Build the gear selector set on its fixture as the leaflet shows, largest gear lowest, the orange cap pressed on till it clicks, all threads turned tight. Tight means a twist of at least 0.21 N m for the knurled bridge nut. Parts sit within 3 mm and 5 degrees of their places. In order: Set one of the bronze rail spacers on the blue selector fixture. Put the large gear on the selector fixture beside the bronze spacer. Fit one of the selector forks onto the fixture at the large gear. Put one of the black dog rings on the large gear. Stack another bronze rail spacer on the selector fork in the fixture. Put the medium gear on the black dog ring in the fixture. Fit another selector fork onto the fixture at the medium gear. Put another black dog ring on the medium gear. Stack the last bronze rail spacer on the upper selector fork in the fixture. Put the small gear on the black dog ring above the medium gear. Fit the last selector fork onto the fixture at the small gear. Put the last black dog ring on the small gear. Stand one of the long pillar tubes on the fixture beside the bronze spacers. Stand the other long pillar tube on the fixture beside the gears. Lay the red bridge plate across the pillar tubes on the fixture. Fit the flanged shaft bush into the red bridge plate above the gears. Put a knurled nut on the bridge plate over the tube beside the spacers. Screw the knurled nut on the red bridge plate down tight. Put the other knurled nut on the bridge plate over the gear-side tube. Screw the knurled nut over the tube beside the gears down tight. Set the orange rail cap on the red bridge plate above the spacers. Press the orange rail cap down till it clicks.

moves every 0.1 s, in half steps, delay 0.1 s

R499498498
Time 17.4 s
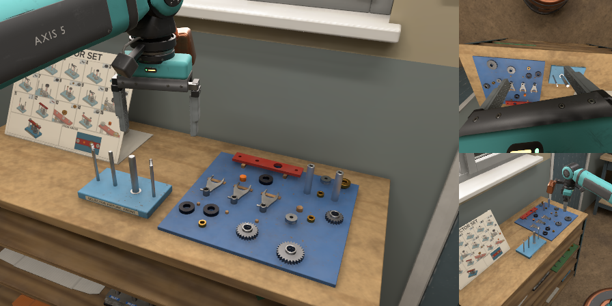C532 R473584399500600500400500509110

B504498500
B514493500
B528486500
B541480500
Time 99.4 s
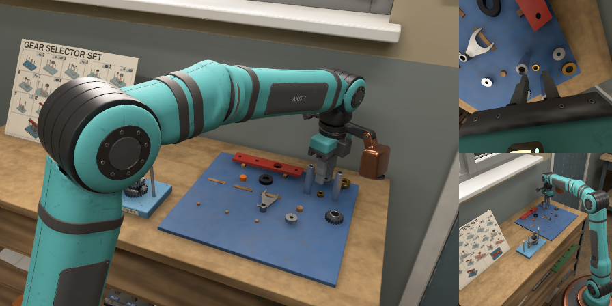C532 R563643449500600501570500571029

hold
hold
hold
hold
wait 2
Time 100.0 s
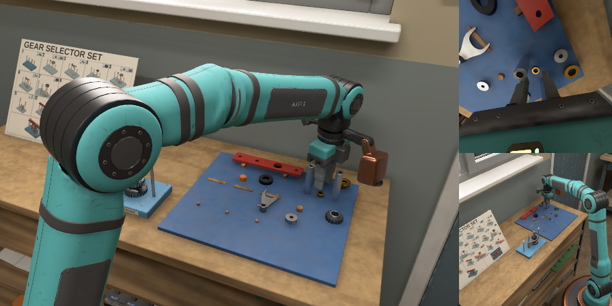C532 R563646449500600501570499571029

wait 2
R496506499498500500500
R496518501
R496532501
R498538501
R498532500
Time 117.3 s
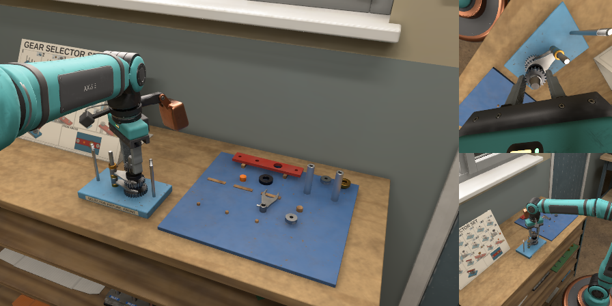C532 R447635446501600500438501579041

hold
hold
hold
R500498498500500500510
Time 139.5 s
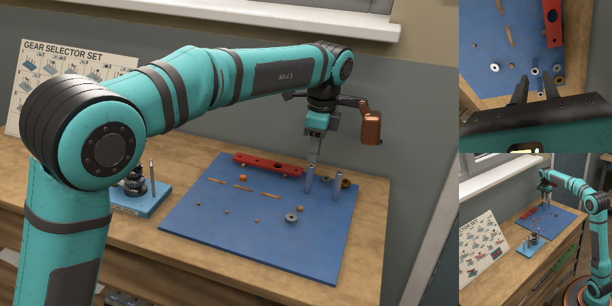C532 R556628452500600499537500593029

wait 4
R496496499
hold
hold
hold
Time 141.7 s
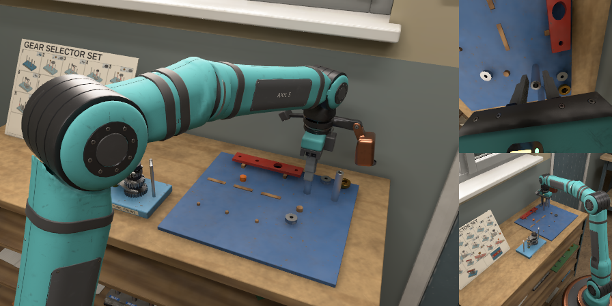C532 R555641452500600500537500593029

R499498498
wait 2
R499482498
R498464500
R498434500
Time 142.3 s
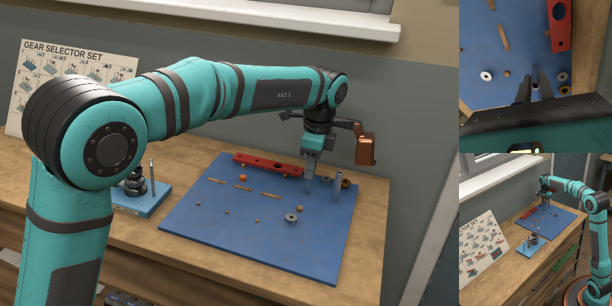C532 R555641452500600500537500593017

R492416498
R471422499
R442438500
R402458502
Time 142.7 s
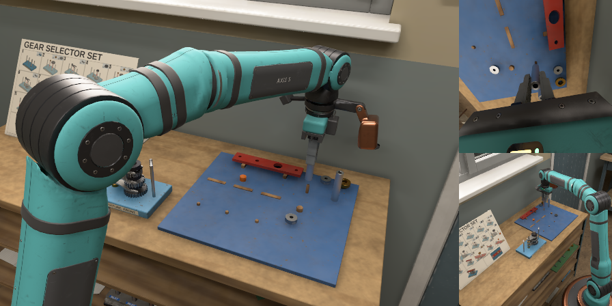C532 R554629452500600500537500593017

R371468502
R353474503
R346474504
R346474504
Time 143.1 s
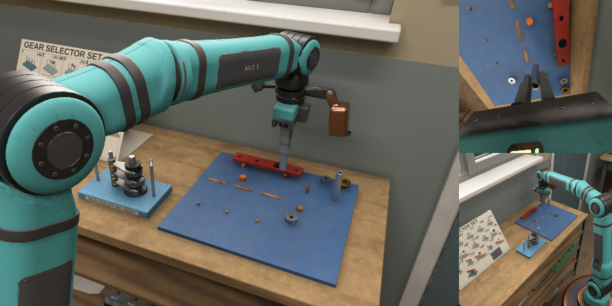C532 R534623453501600500537500593017

R346474504
R345474501
R345474501
R344472503
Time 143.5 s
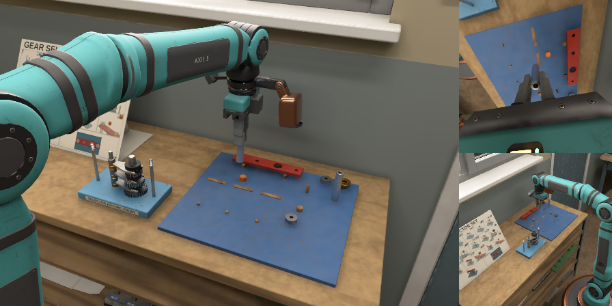C532 R508619454501600500537500593017

R344474503
R346472504
R344474503
R346472504501500502500
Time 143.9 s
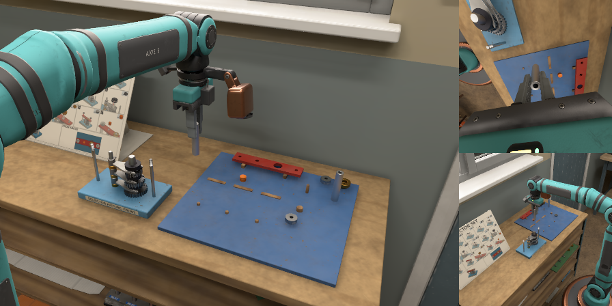C532 R481615454501600500537500593017

R344474503
R346474504
R346476506
R350476505
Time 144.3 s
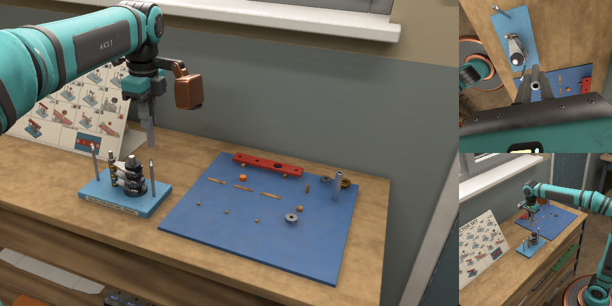C532 R454610455501600501538499593017

R359478503
R382484503
R406494503
R442506502
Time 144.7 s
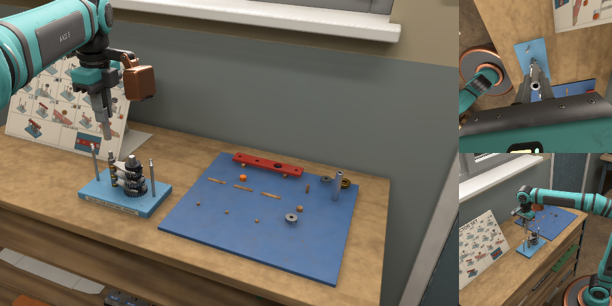C532 R429607456501600501538499593017

R469516500
R490514499
hold
hold
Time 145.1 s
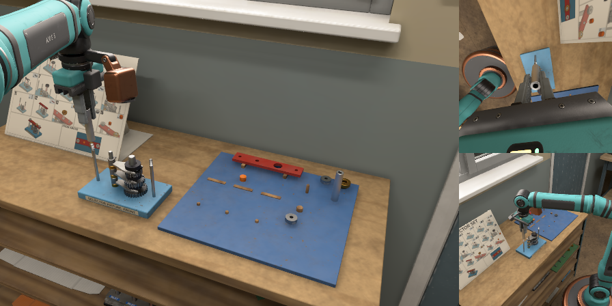C532 R421609456500600501538499593017

hold
hold
hold
R500498498
R502498499
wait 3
R499504498
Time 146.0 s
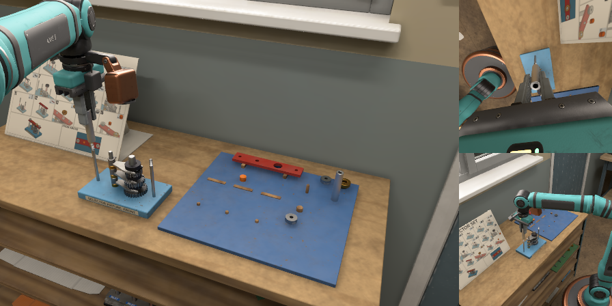C532 R421609456500600501537500593017

R499508496
R499512496498500500500
R499510498
R500508500
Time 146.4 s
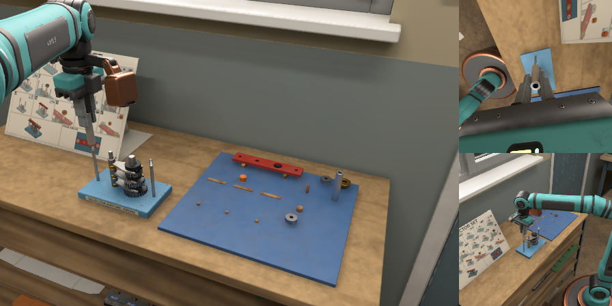C532 R421611456500600500537500593017

R500508498
hold
hold
hold
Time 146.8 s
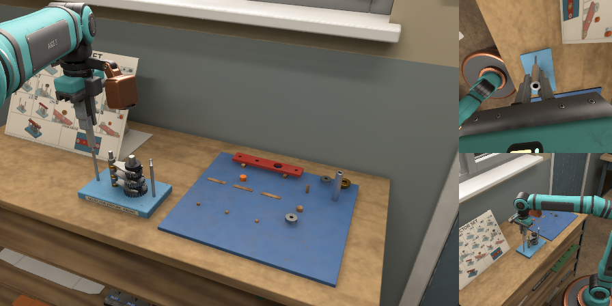C532 R421613456500600500537500593017

R500512498
R500528498
R500544498
R500550498
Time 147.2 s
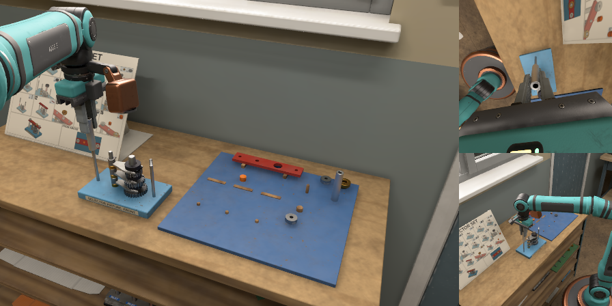C532 R421616456500600500537500593018

R499558498
R499560498
R499552498
R500552498
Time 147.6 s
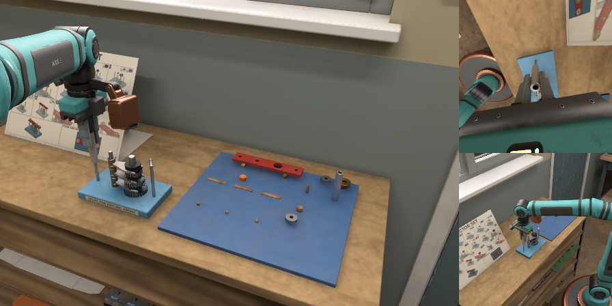C532 R421626456500600500537500593017

R500550498
R500546498
R501538496
R500530498
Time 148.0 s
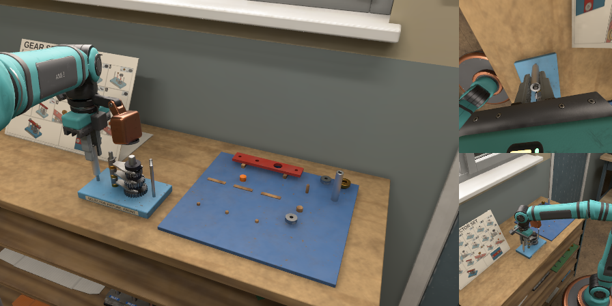C532 R421635456500600500537500593017

R500518498
hold
hold
hold
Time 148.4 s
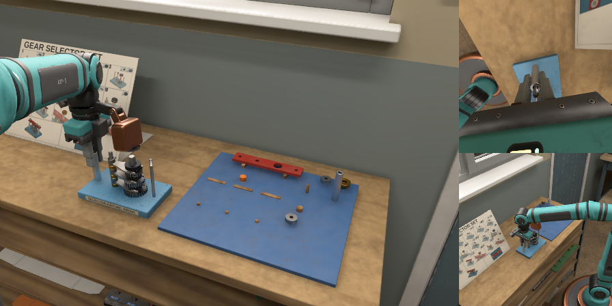C532 R421638456500600500537500593017

R500498498500500500510
R500496498500500500507
R500484498
R500466498
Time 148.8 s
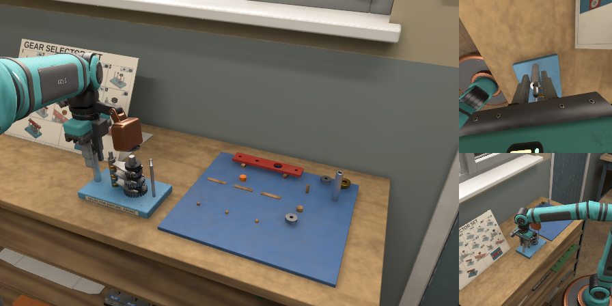C532 R421638456500600499537500593024

R502434499
R507410498
R528408497
R557428494500500500505
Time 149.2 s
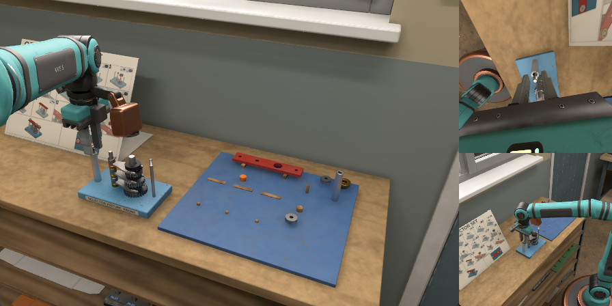C532 R422627456500600500537500593024

R598462490
R629486490
R648500486
R654504488
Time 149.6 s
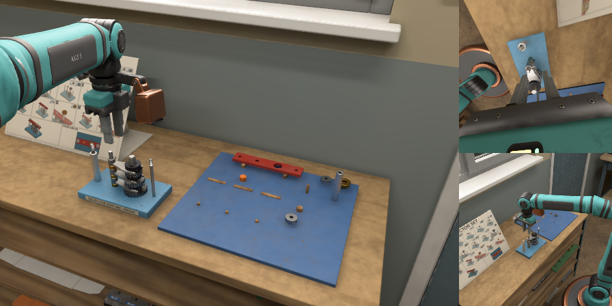C532 R439620455500600500537501593029

R656504486
R656504486
R656504486
R656504486
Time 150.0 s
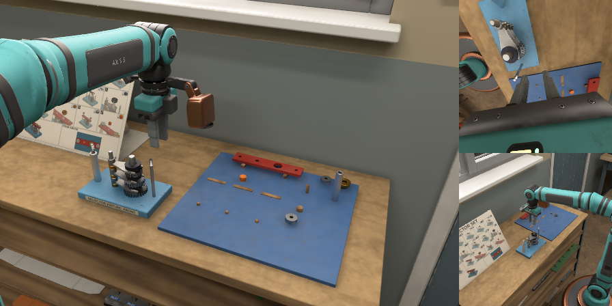C532 R466621453499600500537501593029

R656506486
R656504486
R656504486
R656504486
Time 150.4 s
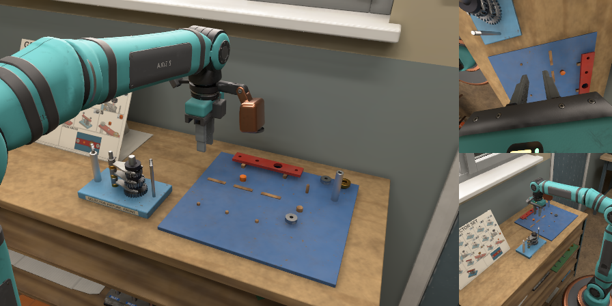C532 R493622451499600499537501593029

R656506486
R656504488
R656506488
R654504488
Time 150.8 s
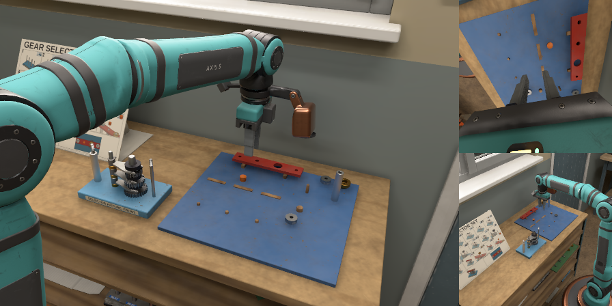C532 R521623449499600500537501593029

R654504486
R654504486
R650504487
R643506489
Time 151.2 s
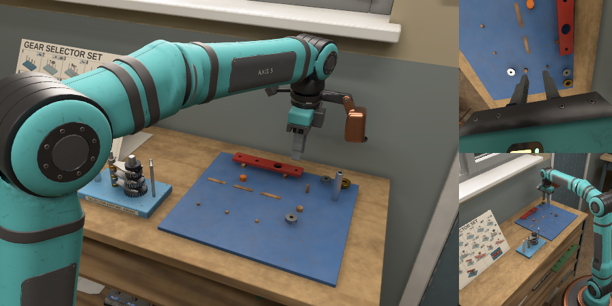C532 R548624447499600500537501593029

R622508490
R597514492
R559518495
R530520497
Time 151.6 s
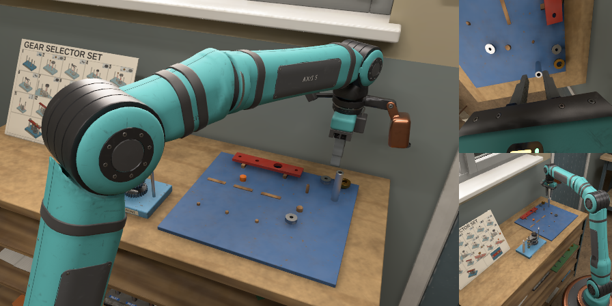C532 R569626445500600499537501593029

R509514498
hold
hold
hold
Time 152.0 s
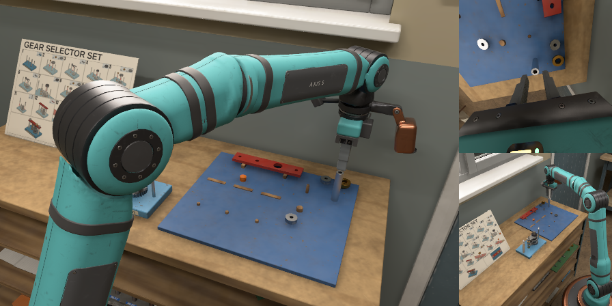C532 R572629445500600499537500593029

hold
hold
hold
R496496499
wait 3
R497508497
R497520497
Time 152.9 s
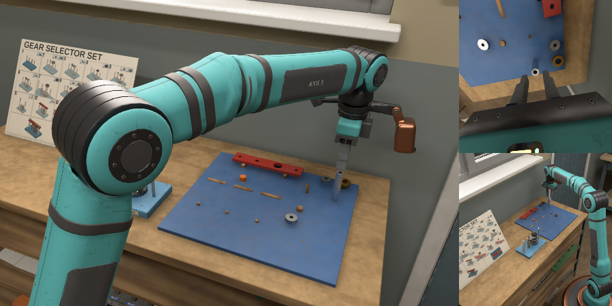C532 R571628445500600499537500593029

R495536497502500500500
R497542497
R499544498
R499542498
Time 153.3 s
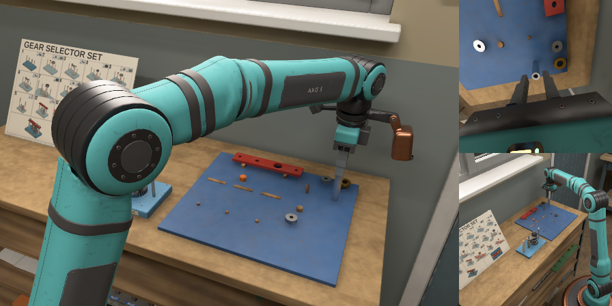C532 R571634445500600500537500593029

R498532500
R496520499
R498508500
hold
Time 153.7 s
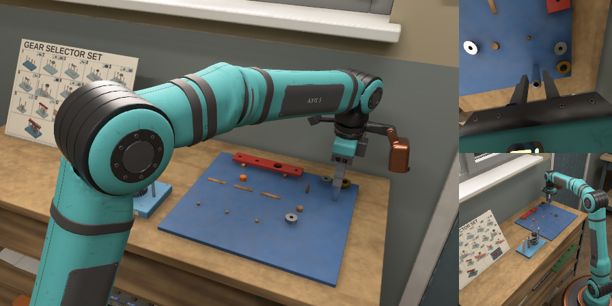C532 R571641445500600500537500593029

R499498498
R499496498500500500480
hold
hold
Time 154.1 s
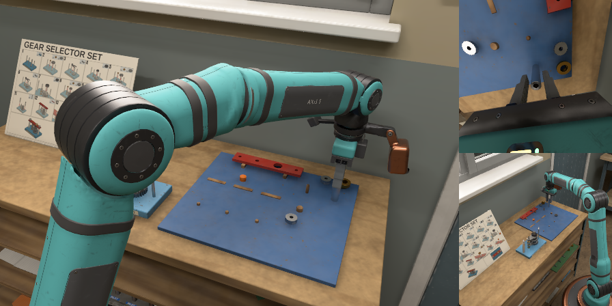C532 R571641445500600500537500593021

hold
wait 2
R499482498
R499462498
R497432497
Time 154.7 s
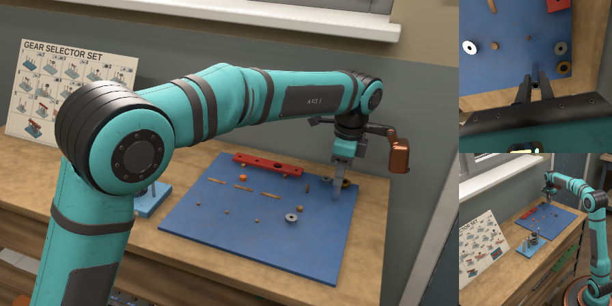C532 R571640445500600500537500593017

R490414498
R466420497
R433438497
R392456495
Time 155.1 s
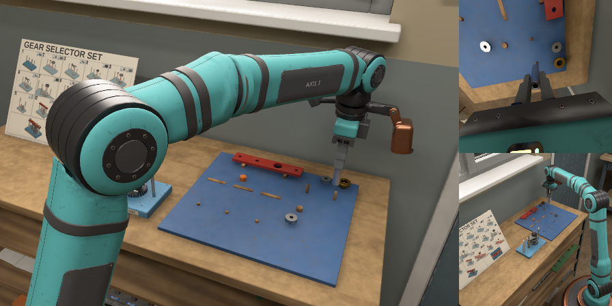C532 R568627445500600500537500593017

R364464492
R345468491
R341468492
R341468492
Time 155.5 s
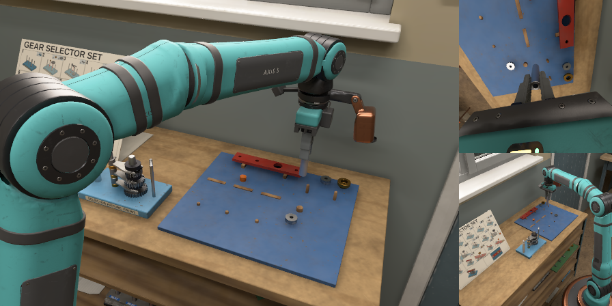C532 R545621444500600500538500593017

R341468492
R341468492
R341470492
R341468492
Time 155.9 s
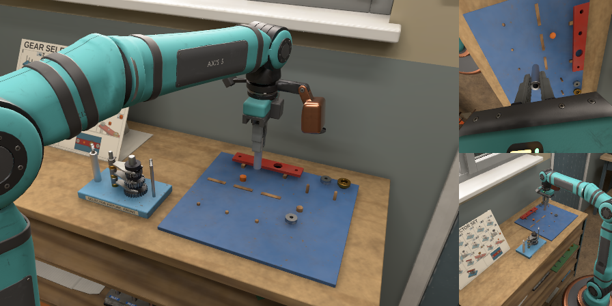C532 R517616443500600500538500593017

R341470492
R341468492
R340468494
R345470493
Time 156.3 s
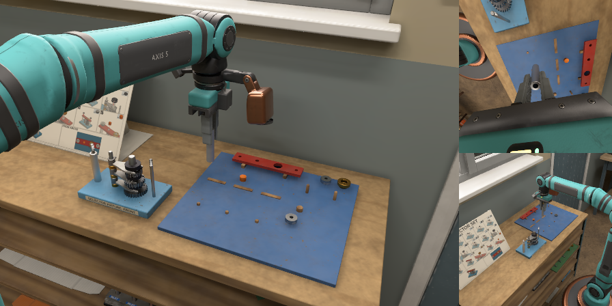C532 R490611442501600500538500593017

R353472493
R375480495
R400488495
R436502498
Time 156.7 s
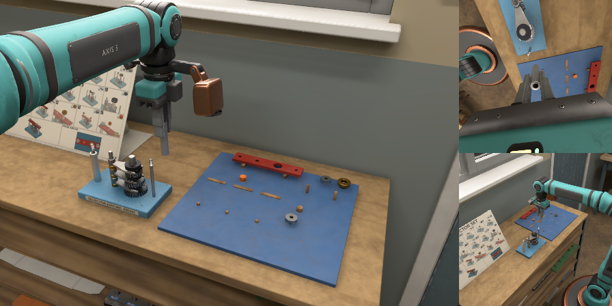C532 R465607441501600500538500593017

R466514497
R488516499
hold
hold
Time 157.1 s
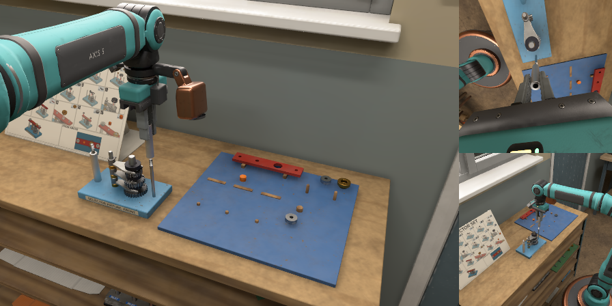C532 R459609440500600500538500593017

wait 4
R500498498
hold
hold
R500502500
R500506502
R500510502
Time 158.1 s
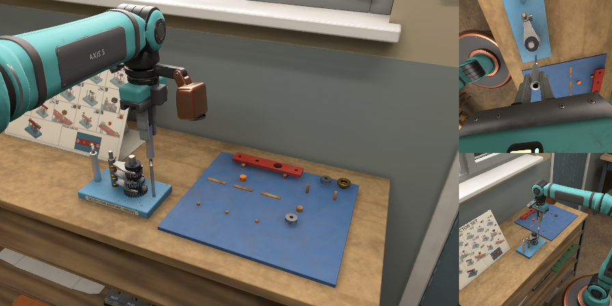C532 R459610441500600500537500593017

R500510500
R500510498
R500508498
R500504498500500498500
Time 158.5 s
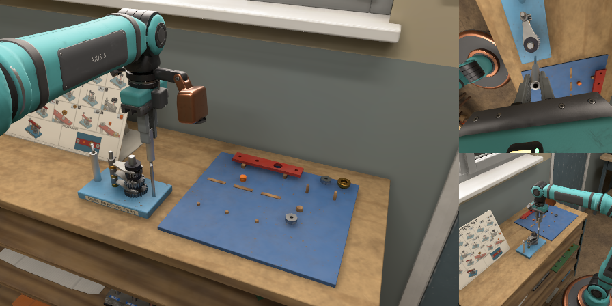C532 R459612441500600500537500593017

hold
hold
hold
R499512498
R499528498
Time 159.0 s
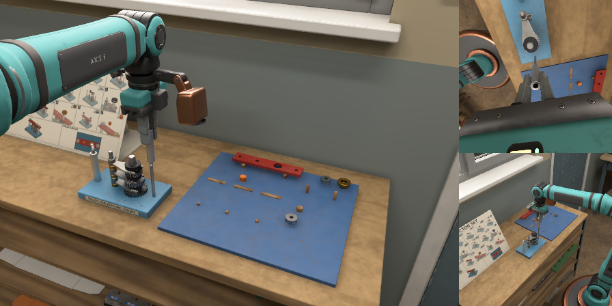C532 R459613441500600500537500593017

R500544498
R500550498
R500554498
R500554498
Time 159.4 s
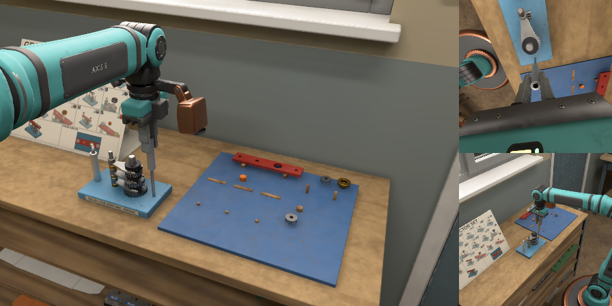C532 R459619441500600500537500593017

R500554498
R500552498
R500550498
R500546498
